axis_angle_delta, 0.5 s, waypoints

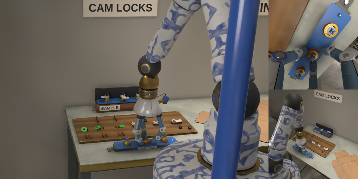R 411 2 24, 0 0 -100, -95 31 0, 31, tips 0 -23 146, 21 12 146, -20 12 146. Base. Camera -553 733 621, 77 -54 -33, -56 -83 3

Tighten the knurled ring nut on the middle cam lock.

position: 0.0 0.0 -0.5; rotation: 0.03 0.02 1.00 16.7; gripper: 0.6; thumb: 0.0 1.4 -0.6; index: -1.7 -0.9 -0.8; middle: 1.7 -1.0 -0.9
base: 0.0 0.0 0.0
